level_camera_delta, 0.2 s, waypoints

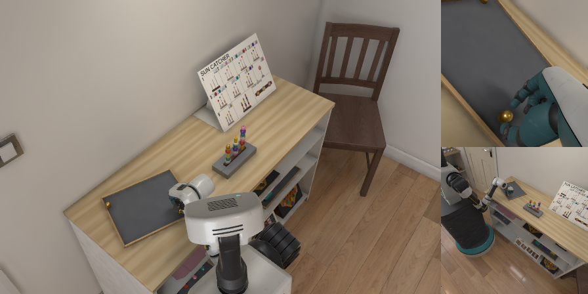R -149 1228 873, 0 100 0, -76 0 65, 13, tips 15 27 124, 15 67 125, 6 43 74, -10 40 66, -21 39 59. Base. Camera 2063, 0 72 70, 100 0 0

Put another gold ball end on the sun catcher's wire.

R500507500500501500492t500505500i500495500m500500500r500500501l501500499 B500500500
